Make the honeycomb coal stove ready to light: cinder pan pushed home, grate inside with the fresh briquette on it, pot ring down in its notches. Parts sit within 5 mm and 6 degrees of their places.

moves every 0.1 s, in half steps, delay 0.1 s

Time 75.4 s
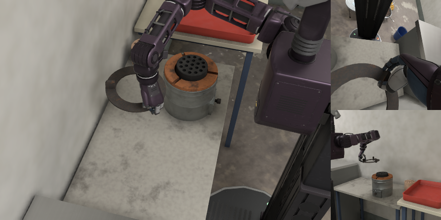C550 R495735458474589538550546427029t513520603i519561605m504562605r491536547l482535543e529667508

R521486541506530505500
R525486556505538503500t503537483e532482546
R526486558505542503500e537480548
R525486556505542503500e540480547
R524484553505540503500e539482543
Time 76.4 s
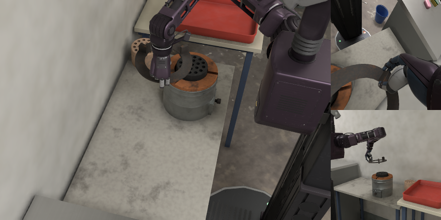C550 R506732484499588547499547412029t511520603i519561605m504562605r491536547l482535543e547662530

R523486555504540500500e547488531
R523488555504540500500e548492529
R524492551505538498500e546498528
R522498548507536499500e540502523
R519506544507534499500e534502518
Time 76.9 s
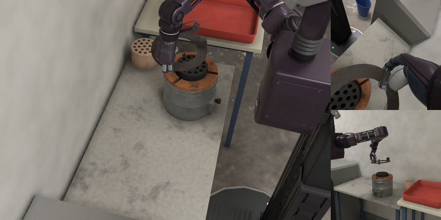C550 R513730500517589543466546418029t511520603i519561605m504562605r491536547l482535543e560662539

R516514536504530500500e530508516
R514520531504528500500e523510513
R512528526505524498500e514514509
R512534521505522498500
R508538515505518498500e506530507
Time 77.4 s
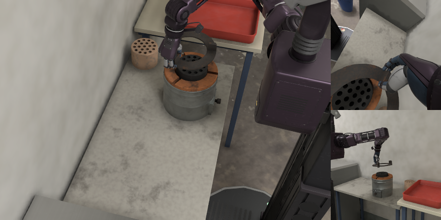C550 R517737510527589538446546430029t511520603i519561605m504562605r491536547l482535543e568665544

R505538509505514498500e496528503
R503536504504510497500e493522501
R503530499504506497500e488514497
R502516496505504498500e490506498
R502504496e491500496
